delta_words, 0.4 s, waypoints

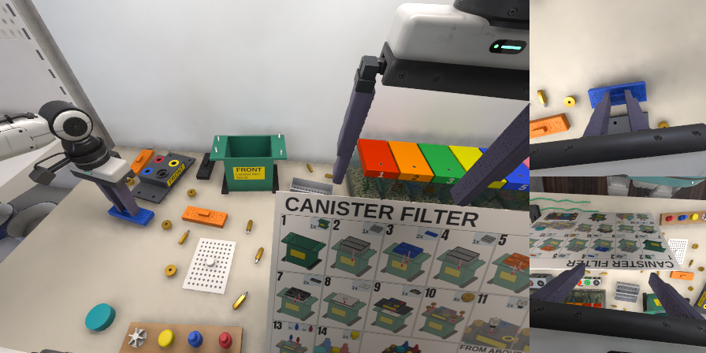R 161 195 187, -1 100 1, -97 -1 24, 128. L -356 477 358, 0 100 0, -95 0 32, 28. Base. Head 12 45. Camera 516, 0 71 71, 100 0 0

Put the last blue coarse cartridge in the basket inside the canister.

R right 86 up 4 away 4 tipaway 1 cw 13 tipleft 2 close 63 L right 39 up 62 away 3 tipaway 0 close 4 B500500500
